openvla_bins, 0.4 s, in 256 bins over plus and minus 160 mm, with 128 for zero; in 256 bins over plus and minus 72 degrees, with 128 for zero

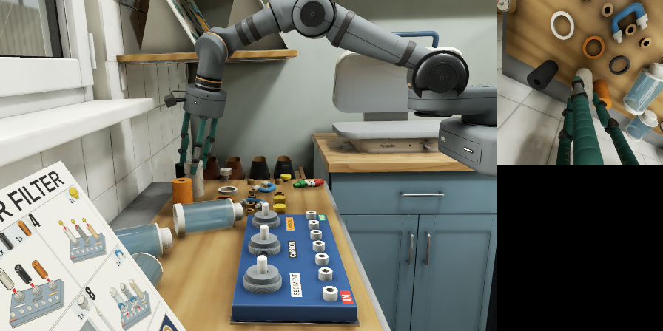R -142 -3 1045, -21 92 32, 91 30 -27, 46. Base. Camera 1207, -3 -97 -24

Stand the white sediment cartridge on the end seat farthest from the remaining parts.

162 117 55 123 78 112 72 128 128 128
